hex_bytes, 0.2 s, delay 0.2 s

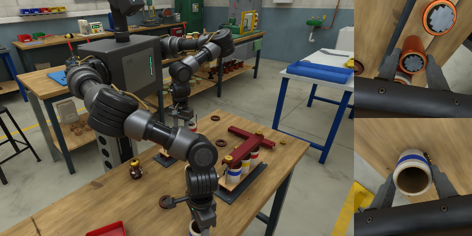R 48 633 421, 0 100 0, -35 0 94, 58. L 2 577 897, 0 100 0, -86 0 51, 42. Base. Camera 695, -2 49 87, 100 3 0

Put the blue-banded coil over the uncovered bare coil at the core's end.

80080080080080080098F800800800800800800BC6800800800
